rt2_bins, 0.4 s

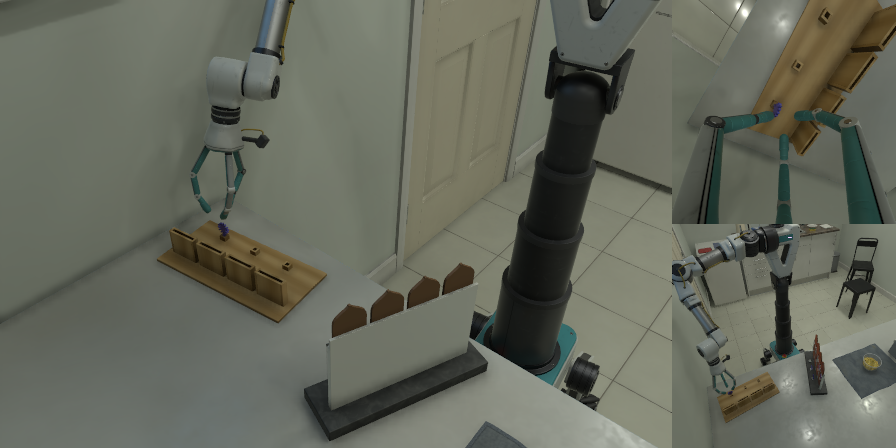R 428 -607 853, 25 1 -97, 97 1 25, 36, tips 0 -25 200, 21 12 199, -21 12 199. Base. Camera 1206 256 1682, -65 -46 -61, -57 82 -1

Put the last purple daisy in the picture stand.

0 128 128 112 127 128 128 214 128 132 128 125 126 128 131 126 128 128 128 128
